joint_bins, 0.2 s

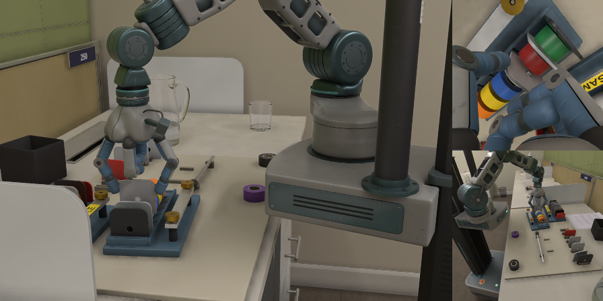R joints 62 -119 41 82 0 56 33, 392 237 115, 0 0 -100, 91 40 1, 65, tips 0 -41 158, -17 0 123, 0 43 158, 22 0 94. Torso joints 569. Base. Camera -241 1024 480, 47 -84 -29, -87 -48 -1

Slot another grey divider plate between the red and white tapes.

128 128 130 129 128 125 128 80 128 128 128 128 128 128 128 128 128 128 128 128 128 128 128 128
